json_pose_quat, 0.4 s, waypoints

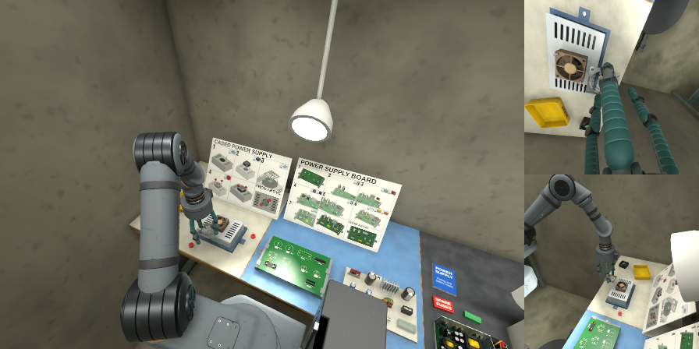R 403 -307 122, 0 0 -100, -86 51 0, 70. Base. Camera -25 93 886, 32 -69 -65, -91 -42 0
{"arm": {"position": [0.403, -0.307, 0.122], "rotation": [0.000, -0.494, 0.870, -0.002], "gripper": 0.070}, "base": [0.000, 0.000, 0.000]}

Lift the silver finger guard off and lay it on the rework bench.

{"arm": {"position": [0.400, -0.276, 0.052], "rotation": [0.002, -0.498, 0.867, 0.001], "gripper": 0.066}, "base": [-0.001, 0.000, 0.000]}
